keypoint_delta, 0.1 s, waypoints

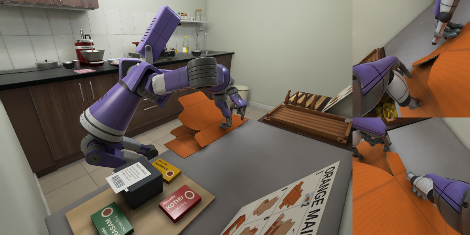R 213 435 860, -39 90 22, 79 44 -43, 0, tips 64 95 79, 23 80 105, 5 81 109, -13 78 106. L 358 461 978, 1 100 1, -57 0 82, 40, tips 15 -9 124, 15 -83 125, 6 -44 74, -10 -40 65. Base. Camera 1238, 0 43 90, 100 0 0

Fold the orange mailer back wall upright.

R500521499491495502490496502t500500500i500506504m501517507r500500500 L502516502494499506501501494t501505500i500494500m500500499r500500500 B500500500
